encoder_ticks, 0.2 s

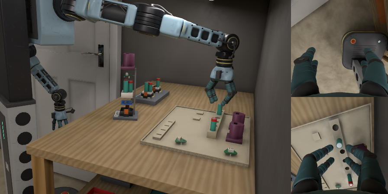R joints 70 64 -80 44 90 -78 56, 479 -603 951, 1 0 -100, 23 -97 0, 28, tips 18 -22 131, 19 22 131, -19 22 131, -19 -22 131. L joints -9 38 -56 78 -161 43 -41, 182 248 588, 0 0 -100, 0 -100 0, 112, tips 19 66 131, 19 -66 131, -19 -66 131, -19 66 131. Torso joints 791. Base. Camera -372 -1151 1224, 63 73 -27, 77 -64 5
2845,2775,1139,2545,3071,1161,2683,28,18,-22,131,19,22,131,-19,22,131,-19,-22,131,1949,2476,1416,2938,211,2537,1580,112,19,66,131,19,-66,131,-19,-66,131,-19,66,131,791,0,0,2048

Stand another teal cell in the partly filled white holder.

2841,2774,1139,2546,3072,1166,2684,28,18,-22,131,19,22,131,-19,22,131,-19,-22,131,1949,2476,1416,2938,211,2537,1580,112,19,66,131,19,-66,131,-19,-66,131,-19,66,131,791,0,0,2048
